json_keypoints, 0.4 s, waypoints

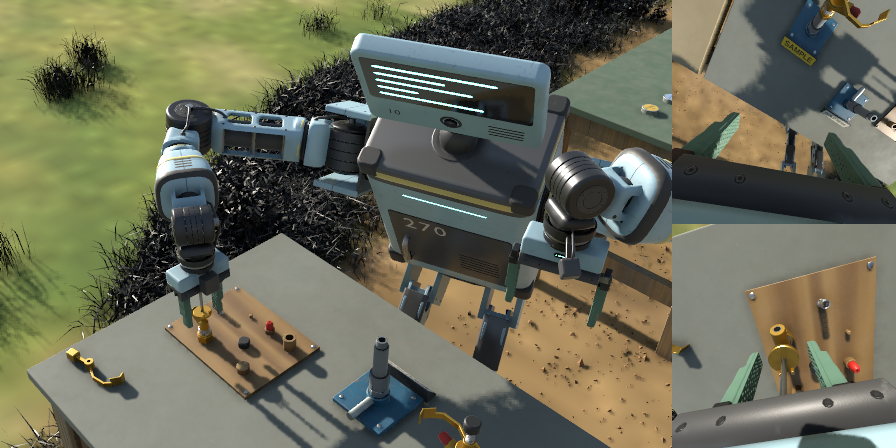R 468 -372 898, 0 0 -100, -94 34 0, 59. L 461 258 1165, 0 0 -100, 0 -100 0, 110. Base. Camera 1371 334 1914, -74 -35 -58, -43 90 2
{"right": {"points": [467.6, -372.2, 1018.0, 505.2, -386.0, 898.2, 431.0, -358.7, 897.9]}, "left": {"points": [460.5, 258.1, 1284.6, 460.7, 193.1, 1164.7, 460.7, 323.1, 1164.6]}, "base": [0.0, 0.0, 0.000]}

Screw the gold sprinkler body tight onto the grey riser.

{"right": {"points": [467.8, -372.3, 1018.4, 488.1, -379.5, 898.5, 448.7, -365.0, 898.3]}, "left": {"points": [460.5, 258.2, 1284.8, 460.6, 193.2, 1164.8, 460.6, 323.2, 1164.7]}, "base": [-0.5, -0.1, 0.000]}
